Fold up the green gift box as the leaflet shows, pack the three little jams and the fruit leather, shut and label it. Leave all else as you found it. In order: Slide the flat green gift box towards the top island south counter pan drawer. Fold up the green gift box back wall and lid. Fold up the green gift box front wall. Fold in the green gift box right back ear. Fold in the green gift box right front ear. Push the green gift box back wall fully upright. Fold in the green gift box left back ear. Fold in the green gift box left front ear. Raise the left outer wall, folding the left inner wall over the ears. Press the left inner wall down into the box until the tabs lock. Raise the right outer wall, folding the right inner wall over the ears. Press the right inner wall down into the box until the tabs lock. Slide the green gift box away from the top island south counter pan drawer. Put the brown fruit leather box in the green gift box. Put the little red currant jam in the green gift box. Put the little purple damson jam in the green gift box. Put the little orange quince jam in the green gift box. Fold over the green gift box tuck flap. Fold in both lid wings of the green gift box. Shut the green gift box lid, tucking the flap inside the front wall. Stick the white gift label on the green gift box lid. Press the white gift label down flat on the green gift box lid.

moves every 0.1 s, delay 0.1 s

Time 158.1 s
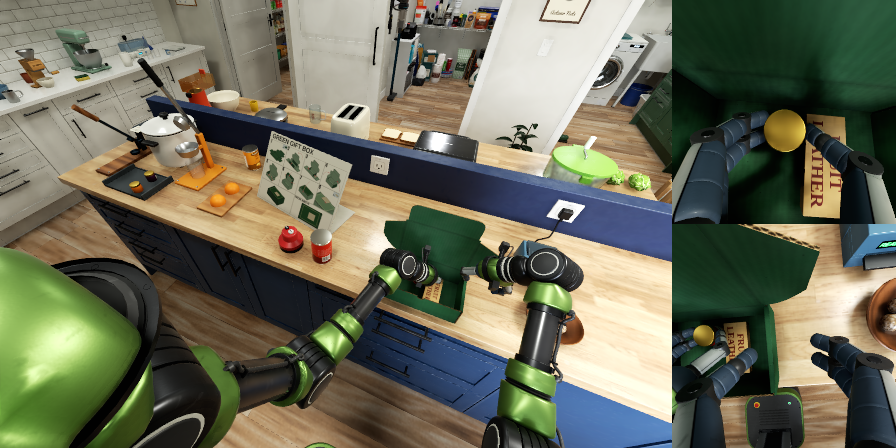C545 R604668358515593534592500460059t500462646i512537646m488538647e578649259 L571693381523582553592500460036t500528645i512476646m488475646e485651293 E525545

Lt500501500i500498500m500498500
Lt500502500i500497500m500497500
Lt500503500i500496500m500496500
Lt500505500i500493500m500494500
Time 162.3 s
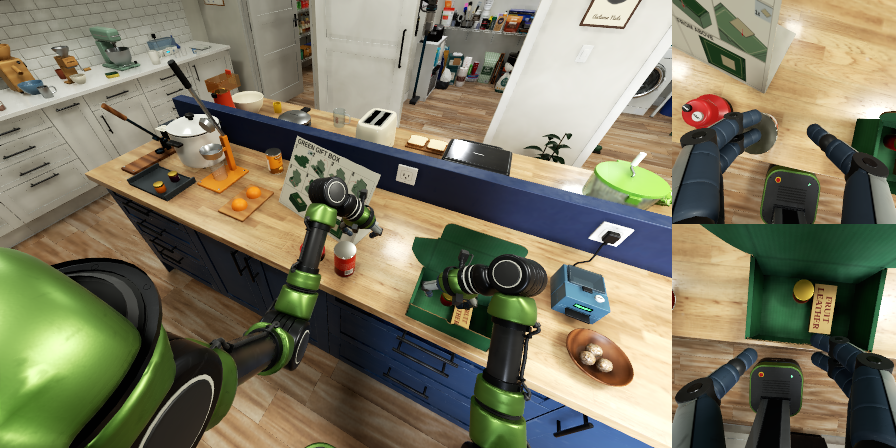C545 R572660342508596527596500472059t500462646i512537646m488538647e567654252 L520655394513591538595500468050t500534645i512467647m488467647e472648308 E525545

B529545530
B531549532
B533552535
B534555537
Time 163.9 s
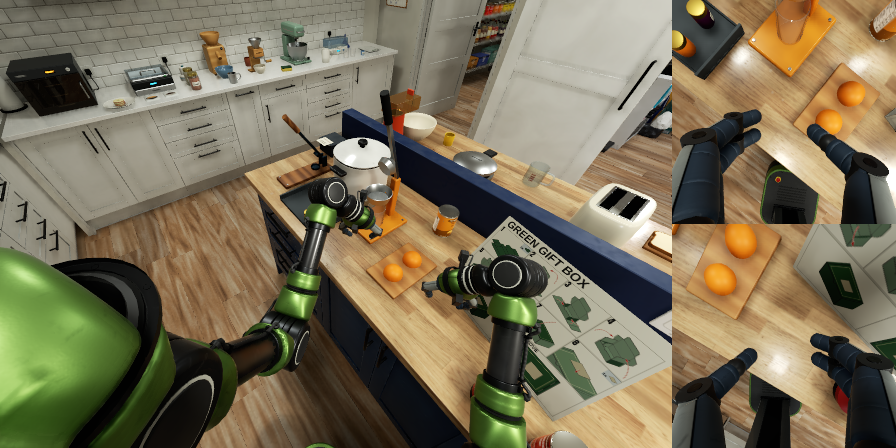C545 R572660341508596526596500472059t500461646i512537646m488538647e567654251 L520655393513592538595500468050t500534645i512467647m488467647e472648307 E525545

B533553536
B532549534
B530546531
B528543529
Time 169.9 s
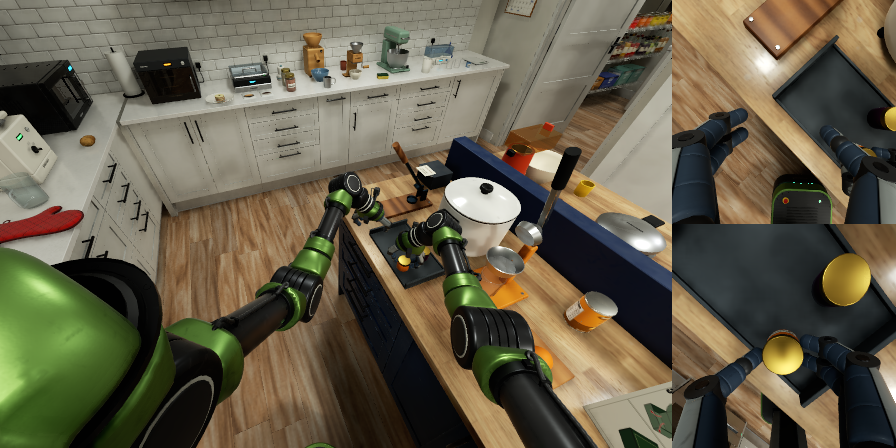C545 R560691393505599515596500472037t500470645i512525646m488524647e566617295 L533673420518591537590500456079t500549645i512453647m488453647e479632325 E525545

R500482497t500506499i500495499m500495498
R500470497
R500461496 L504499496
R501452494503501499500t500507499i500494499m500494499 L521499488
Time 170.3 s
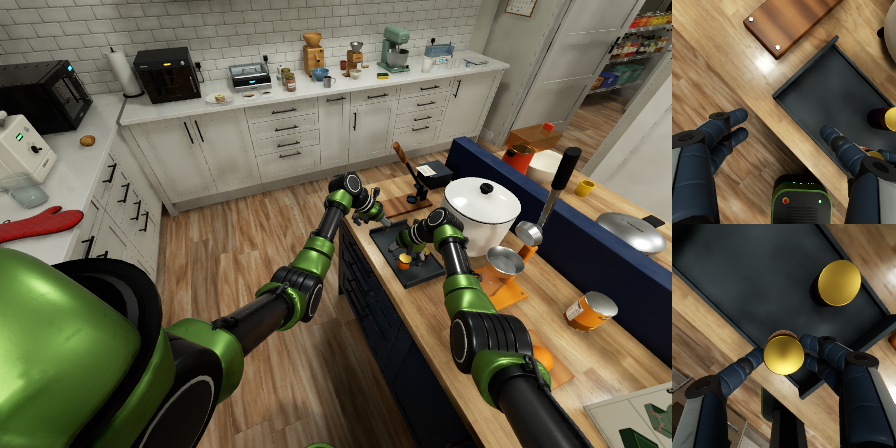C545 R560687393505599515596500472036t500471645i512525647m488525646e566619294 L533673420518591537590500456079t500549645i512453647m488453647e479632325 E525545

R503448488505502498500t500508498i500493498 L542499479
R506447477507503498500m500493498 L557499472
R510450466508503497500 L564499468
R513456455508503497500 L565499468
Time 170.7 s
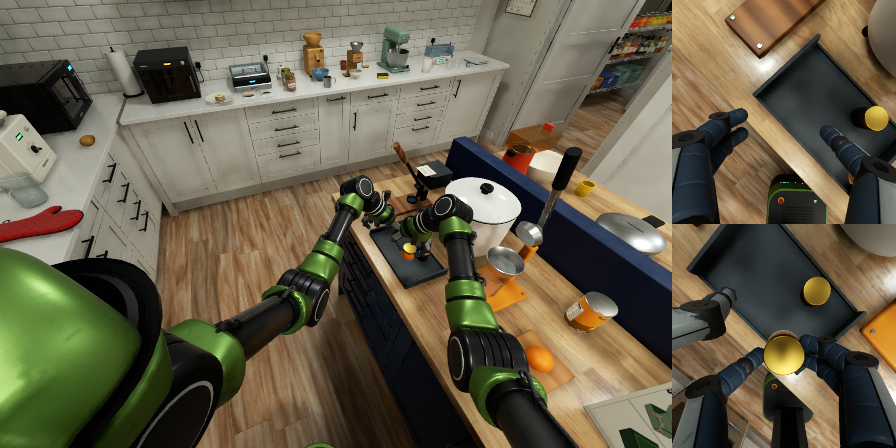C545 R561670390506598520596500470036t500472645i512525646m488525647e565627288 L544674415518591536590500456079t500549645i512453647m488453647e484633323 E525545

R514463449508503497500 L565499468
R515470444507503498500 L565498468
R516476442507502498500 L561499470
R517481441506502498500 L543499478
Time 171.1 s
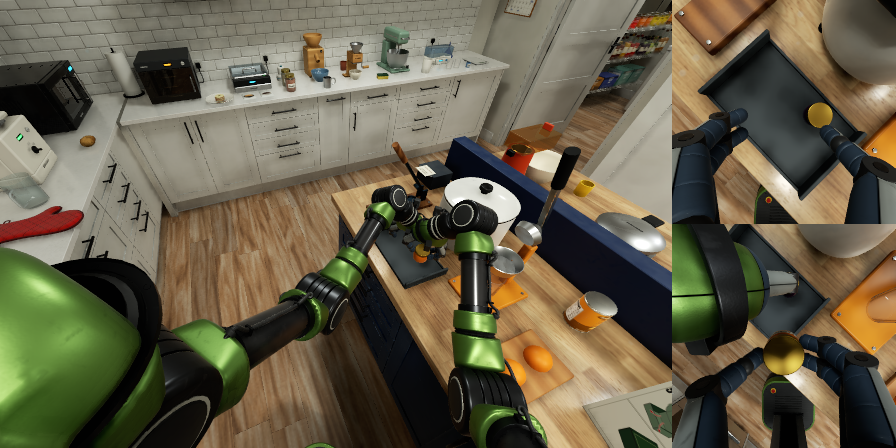C545 R565657375510595529594500467036t500472645i512525646m488524646e565640275 L565674406517592536590501456079t500549645i512453647m488453647e494631320 E525545

R517485440505502498500 L522499488
R517489439505502498500
R515493442505502498500
R510496458
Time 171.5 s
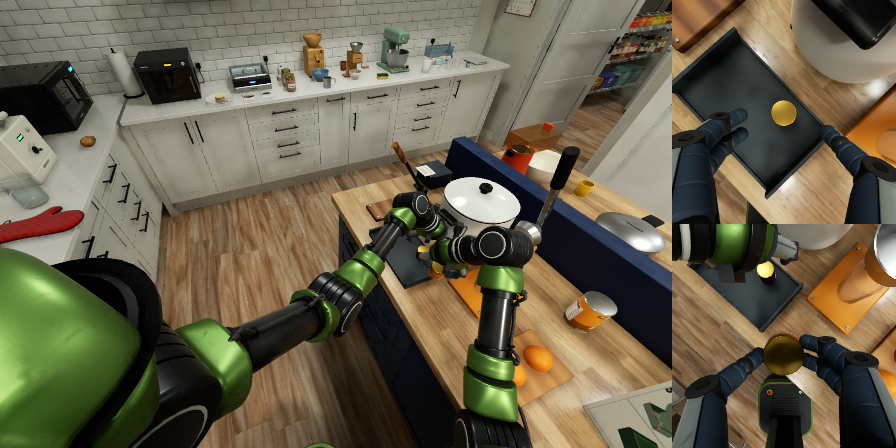C545 R571651356513593536594500465036t500472645i512525646m488524646e566650261 L576674401517591537590501456079t500549645i512453647m488453647e499629318 E525545

R505498477
hold
hold
hold
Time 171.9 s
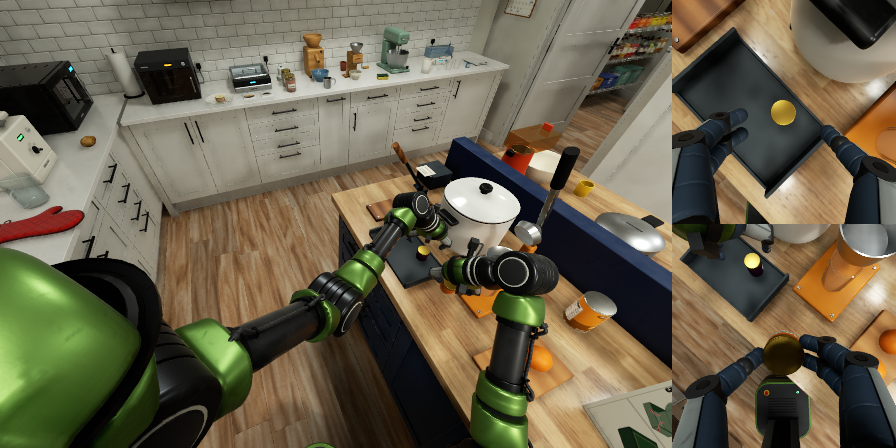C545 R574650346514591538593501464036t500472645i512525646m488524646e567654253 L577673401517591537590500456079t500549645i512453647m488453647e499629319 E525545

hold
hold
hold
R499499498 L498498497
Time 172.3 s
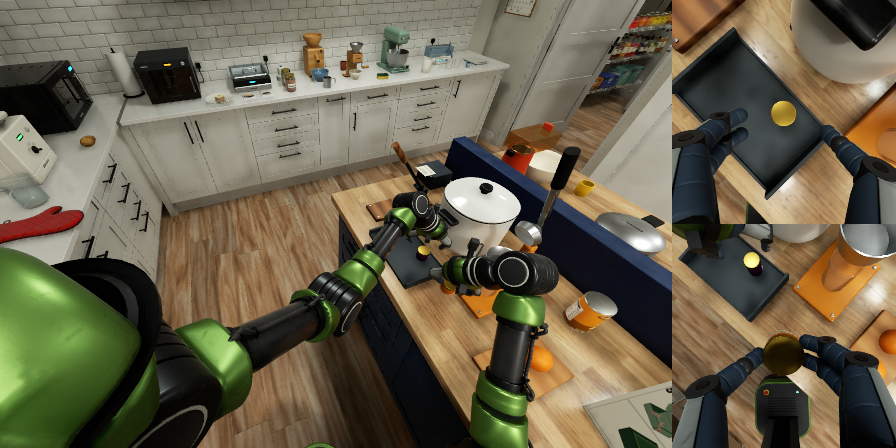C545 R574650345514591538593500464036t500472645i512525646m488524646e567654252 L577673401518591537590500456079t500549645i512453647m488453647e499629318 E525545

hold
hold
hold
L501512502t500495500i500504500m500504500
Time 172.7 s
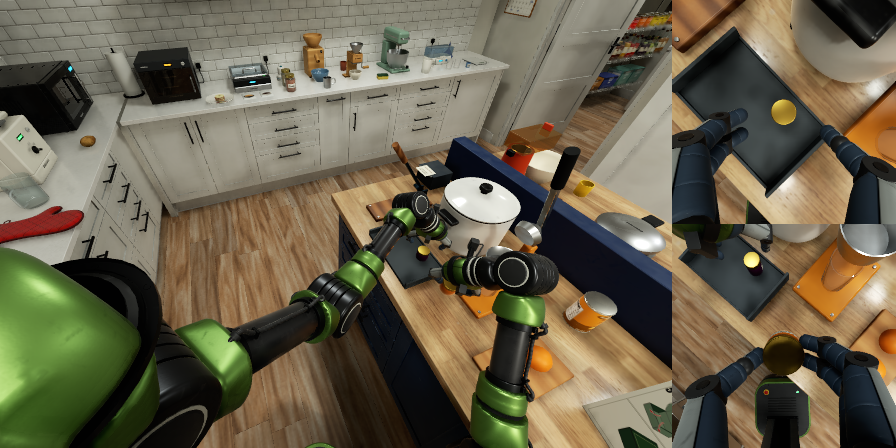C545 R574651345514591538593500464036t500472645i512525646m488524646e567654252 L576673400518591537590500456079t500549645i512453647m488453647e499630318 E525545

L502524505i500505500m500505500
L503532507t500495500m500505500
L503532507t500495500i500505500m500505500
L503527506t500495500i500505500m500505500
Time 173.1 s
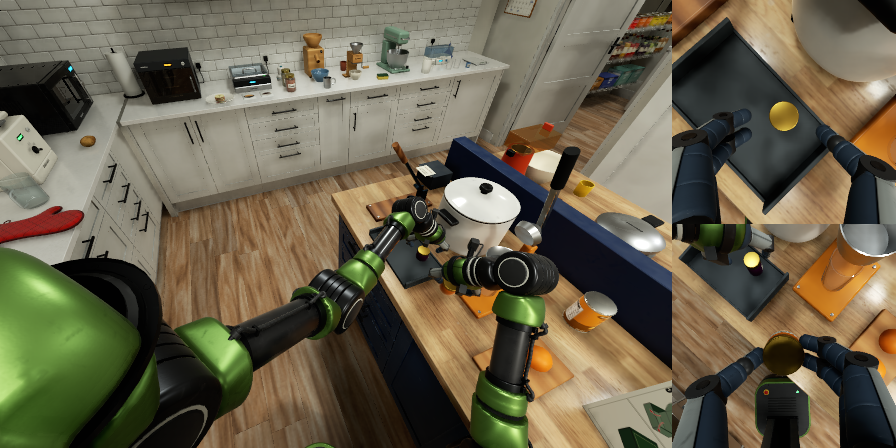C545 R574651345514591538593500464036t500472645i512525646m488524646e567654252 L577681402517592536590500456070t500544645i512457647m488457647e500628319 E525545

L502522504t500495500i500505500m500505500
L501517502t500495500i500505500m500505500
L500514501t500495500i500505500m500505500
L500510500t500495500i500505500m500505500
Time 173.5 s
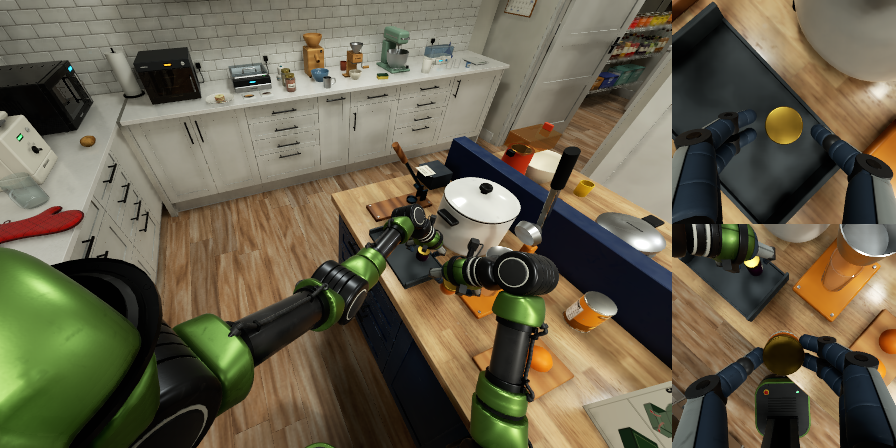C545 R574651345514591538593500464036t500472645i512525646m488524646e566654252 L578689404517591536590500456058t500538645i512463647m488463647e502624322 E525545

Lt500495500i500505500m500505500
Lt500495500i500505500m500505500
Lt500495500i500505500m500505500
Lt500495500i500506500m500505500
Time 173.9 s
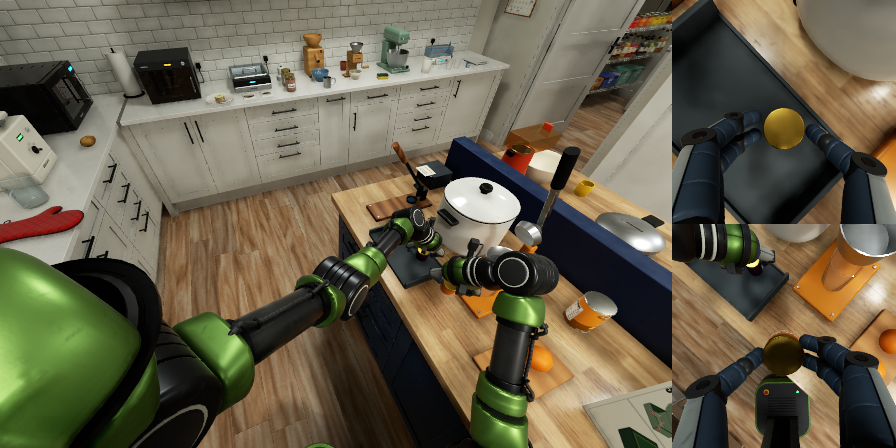C545 R574651345514591538593500464036t500472645i512525646m488524646e566654252 L578691405517591537590500456047t500532645i512468647m488468647e502622323 E525545

Lt500495500i500506500m500505500
Lt500495500i500506500m500505500
Lt500501500i500502500m500505500
Lt500499500m500501500
